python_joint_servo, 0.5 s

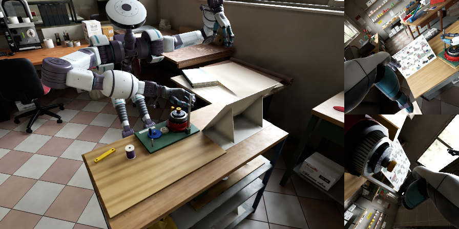R joints 132 35 -115 124 -20 -49 27, 749 81 219, 100 8 -3, -8 100 -1, 5, tips 21 44 153, 29 68 154, 6 69 154. L joints 124 94 -48 122 97 -96 30, 477 483 424, 0 0 -100, -100 0 0, 119, tips 21 14 152, 30 -130 154, 6 -130 154. Torso joints 390. Base. Camera 1467 -424 746, -72 41 -56, 49 87 0
right.servo_j([2.297, 0.619, -2.008, 2.173, -0.345, -0.851, 0.463])
right.gripper.move(0.005)
right.move_thumb(0.021, 0.044, 0.153)
right.move_index(0.029, 0.068, 0.154)
right.move_middle(0.006, 0.069, 0.154)
left.servo_j([2.167, 1.638, -0.836, 2.137, 1.684, -1.679, 0.519])
left.gripper.move(0.119)
left.move_thumb(0.021, 0.014, 0.152)
left.move_index(0.030, -0.130, 0.154)
left.move_middle(0.006, -0.130, 0.154)
torso.move(0.390)
base.move(0.000, 0.000, 0.000)

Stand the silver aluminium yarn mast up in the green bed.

right.servo_j([2.266, 0.619, -2.007, 2.165, -0.372, -0.855, 0.463])
right.gripper.move(0.000)
right.move_thumb(0.022, 0.062, 0.147)
right.move_index(0.029, 0.056, 0.149)
right.move_middle(0.006, 0.063, 0.151)
